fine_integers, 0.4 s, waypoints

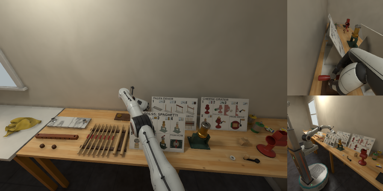R 836 -108 129, 36 -30 -89, -64 -77 0, 6, tips 21 46 177, 22 85 178, 10 62 92, -14 58 81, -31 59 73. Base. Camera 30 132 813, 82 -23 -53, -27 -96 0
83579,-10795,12866,27295,-9868,6738,618,2132,4589,17661,2206,8516,17819,962,6157,9192,-1438,5848,8110,-3076,5880,7346,0,0,0

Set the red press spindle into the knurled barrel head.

81748,-10968,22417,27287,-9885,6717,0,2337,6286,17176,2511,6831,17296,964,6383,8929,-1422,6002,7955,-3019,5885,7300,-14,-49,4
